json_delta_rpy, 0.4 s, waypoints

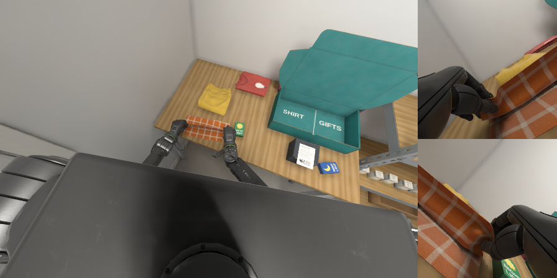R 480 -16 836, 61 10 -79, 78 14 61, 0, tips 13 39 102, 17 48 105, 3 45 104, -11 42 102, -23 43 91. L 479 210 840, 59 -23 -77, -79 3 -61, 0, tips 13 -34 106, 18 -42 105, 7 -40 107, -10 -38 102, -23 -40 92. Base. Camera 110 12 1538, 40 7 -91, 18 -98 0

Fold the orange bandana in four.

{"right": {"position": {"x": -3.4, "y": 0.2, "z": -3.2}, "rotation": {"roll": 0.0, "pitch": -0.4, "yaw": -0.5}, "thumb": {"thumb_x": 1.9, "thumb_y": 12.6, "thumb_z": -6.2}, "index": {"index_x": -0.6, "index_y": -12.0, "index_z": -4.8}, "middle": {"middle_x": 0.4, "middle_y": -3.6, "middle_z": -1.7}}, "left": {"position": {"x": -3.2, "y": 0.3, "z": -3.4}, "rotation": {"roll": 0.1, "pitch": -0.7, "yaw": 0.0}, "thumb": {"thumb_x": 2.5, "thumb_y": -27.0, "thumb_z": -10.9}, "index": {"index_x": -1.4, "index_y": 12.7, "index_z": -5.6}, "middle": {"middle_x": -2.1, "middle_y": 8.5, "middle_z": -4.5}, "ring": {"ring_x": 0.1, "ring_y": 0.3, "ring_z": -0.3}, "little": {"little_x": 0.1, "little_y": 0.0, "little_z": 0.0}}}
